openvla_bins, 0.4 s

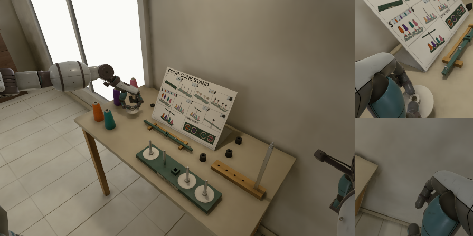R 450 225 611, -1 80 61, 79 -36 49, 20, tips 24 30 133, 25 87 135, 9 54 93. L -255 -55 1278, 4 89 45, -96 17 -23, 6, tips 24 -38 133, 27 -73 135, 9 -55 81. Base. Camera 789, 1 -79 -61

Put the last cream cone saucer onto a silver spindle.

128 128 128 128 128 128 44 128 128 128 128 128 128 128 128 128 159 143 64 127 133 133 0 128 128 128 128 128 128 128 128 128 128 128 128
